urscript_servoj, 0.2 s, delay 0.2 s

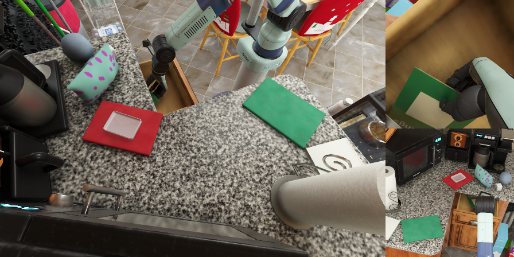R joints 76 49 -14 80 18 34 156, 64 -693 795, 18 -81 -56, -21 52 -83, 11, tips 16 34 125, 21 61 127, 4 58 124, -13 56 121, -28 57 109. Camera 568 -695 1457, -36 18 -92, 39 92 3
servoj([1.3346, 0.8483, -0.2482, 1.3952, 0.3061, 0.5896, 2.7312])
rq_move(225)
set_thumb([0.016, 0.034, 0.125])
set_index([0.021, 0.061, 0.127])
set_middle([0.004, 0.058, 0.124])
set_ring([-0.013, 0.056, 0.121])
set_little([-0.028, 0.057, 0.109])

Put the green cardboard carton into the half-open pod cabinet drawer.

servoj([1.3073, 0.8698, -0.2944, 1.3048, 0.2703, 0.8694, 2.7868])
rq_move(145)
set_thumb([0.015, 0.019, 0.125])
set_index([0.021, 0.074, 0.125])
set_middle([0.004, 0.075, 0.125])
set_ring([-0.012, 0.074, 0.121])
set_little([-0.028, 0.077, 0.109])
